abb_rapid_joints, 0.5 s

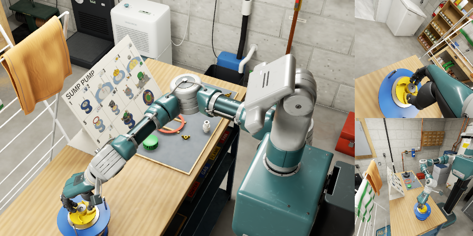R joints 82 15 -93 94 49 -67 62, 564 123 145, 0 -2 -100, 91 41 -1, 30, tips 15 24 124, 25 69 125, 6 69 124, -10 41 59, -22 41 52. Torso joints 758. Base. Camera -15 620 1194, 33 -64 -70, -89 -45 -1
MoveAbsJ [82.1,15.4,-93.0,93.6,49.4,-66.7,62.0], vmax, fine, tool0;
g_MoveTo 30.0;
Set_thumb [15.2,24.3,123.7];
Set_index [24.6,69.2,125.2];
Set_middle [5.8,69.4,124.1];
Set_ring [-9.7,40.6,58.8];
Set_little [-22.1,41.3,52.3];
Set_torso [757.7];
Set_base [0.0,0.0,0.0];

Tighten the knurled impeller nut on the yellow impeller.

MoveAbsJ [80.9,18.4,-89.5,81.4,89.3,-50.5,-13.3], vmax, fine, tool0;
g_MoveTo 31.8;
Set_thumb [15.2,23.3,124.2];
Set_index [23.6,70.3,125.2];
Set_middle [5.8,69.9,125.0];
Set_ring [-9.7,39.7,64.4];
Set_little [-21.7,39.7,57.6];
Set_base [0.1,0.0,0.0];
